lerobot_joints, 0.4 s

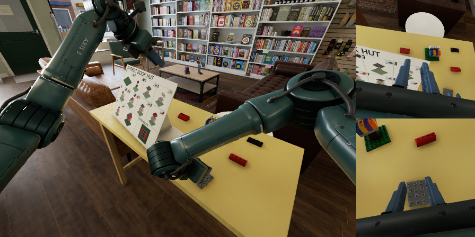R joints 103 4 -114 107 -108 104 149, 431 -69 65, 49 -52 -70, -73 -68 0, 38. L joints 87 16 -36 67 -114 91 -7, 640 85 341, 50 -50 -71, -72 -70 -1, 22. Torso joints 264. Base. Camera 118 2 452, 84 2 -55, 3 -100 0
{"right_j1.pos": 102.6, "right_j2.pos": 3.6, "right_j3.pos": -114.3, "right_j4.pos": 107.3, "right_j5.pos": -108.2, "right_j6.pos": 103.6, "right_j7.pos": 149.2, "right_grip.pos": 35, "left_j1.pos": 87.2, "left_j2.pos": 16.1, "left_j3.pos": -36.3, "left_j4.pos": 66.9, "left_j5.pos": -114.3, "left_j6.pos": 90.9, "left_j7.pos": -7.0, "left_grip.pos": 20, "t1.pos": 264.3, "forward.pos": 0.0, "left.pos": 0.0, "turn_left.pos": 0.0}

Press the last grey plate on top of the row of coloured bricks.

{"right_j1.pos": 101.2, "right_j2.pos": 2.7, "right_j3.pos": -114.8, "right_j4.pos": 106.6, "right_j5.pos": -108.3, "right_j6.pos": 103.9, "right_j7.pos": 150.8, "right_grip.pos": 35, "left_j1.pos": 87.1, "left_j2.pos": 16.1, "left_j3.pos": -36.3, "left_j4.pos": 67.0, "left_j5.pos": -114.3, "left_j6.pos": 90.9, "left_j7.pos": -7.0, "left_grip.pos": 20, "t1.pos": 265.0, "forward.pos": 0.1, "left.pos": 0.0, "turn_left.pos": 0.0}
